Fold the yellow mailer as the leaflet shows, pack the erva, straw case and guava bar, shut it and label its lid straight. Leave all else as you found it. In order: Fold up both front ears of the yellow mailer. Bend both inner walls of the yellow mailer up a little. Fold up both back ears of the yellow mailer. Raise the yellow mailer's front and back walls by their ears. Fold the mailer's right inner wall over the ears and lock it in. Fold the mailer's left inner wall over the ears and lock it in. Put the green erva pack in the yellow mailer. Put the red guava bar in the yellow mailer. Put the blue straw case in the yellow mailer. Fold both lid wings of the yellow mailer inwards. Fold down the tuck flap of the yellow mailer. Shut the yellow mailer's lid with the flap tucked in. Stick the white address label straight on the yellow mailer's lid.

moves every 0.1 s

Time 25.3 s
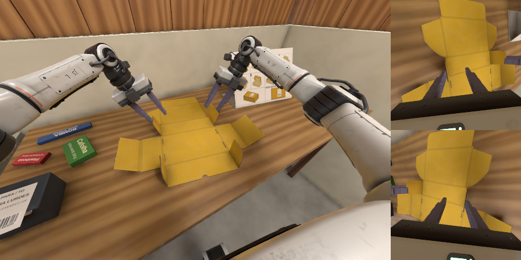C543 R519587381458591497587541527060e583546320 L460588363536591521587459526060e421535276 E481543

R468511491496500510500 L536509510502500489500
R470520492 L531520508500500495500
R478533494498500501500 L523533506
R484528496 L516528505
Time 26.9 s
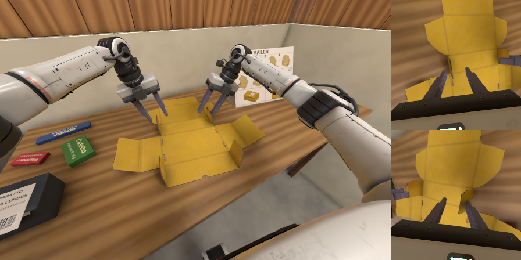C543 R512593378459591497587541527060e581548319 L461587359520596518593476528060e426530276 E481543

R513495503501500494500 L498488473503499508500e468481486
R512495504502500494500 L504494469504499505500e467486484
R511496503502500494500 L508499465505499503500e467492483
R511494503502500493500 L509501462506499503500e470491482
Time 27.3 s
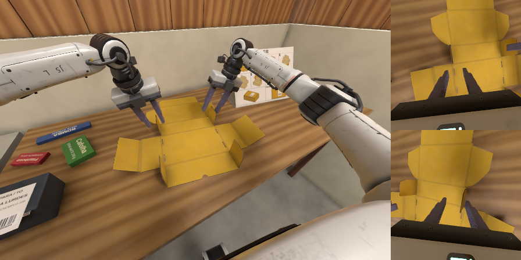C543 R518591379467594499591532527060e581545319 L462584345511596526594481529044e411524269 E481543

R511487504501500491500 L511501456508499504500
R511482504501500490484 L514502448509499504500
R509488506498499489500 L514501444510499505500
R508498507494498489500 L514501443510498505500
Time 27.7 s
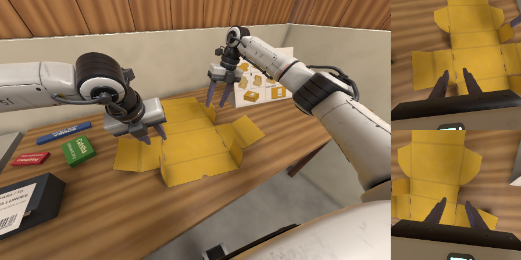C543 R522585382482598497594518528058e575539321 L468584323503591541595484528044e401518261 E481543

R504507505493498491500 L514502443510498505500
R502513503496499494500 L514503443510498505500
R500515501 L512508454509499505500
R499515500500500499500 L509515469507499504500
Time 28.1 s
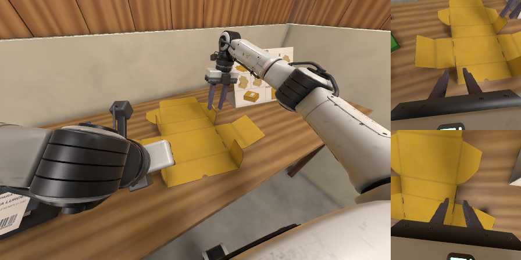C543 R523590383489599492595513529044e563537322 L474587302495583555595487528044e403512260 E481543

R499515500 L505522489503499503500
R498515499 L501526507
R499513499 L499525514500500500500e504512507
R499510500 L499521513e503511505
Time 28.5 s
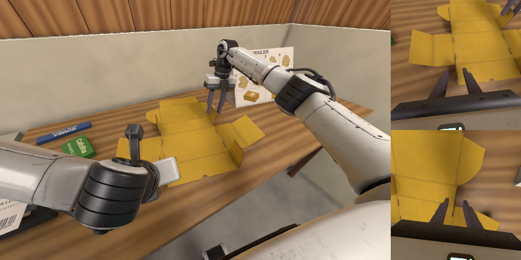C543 R522596382490599492595512529044e564540322 L475597304493582557595488529044e408516265 E481543

R500506500 L500511508
L500504503
hold
hold
R499500500500500499460 L500500500500500501460
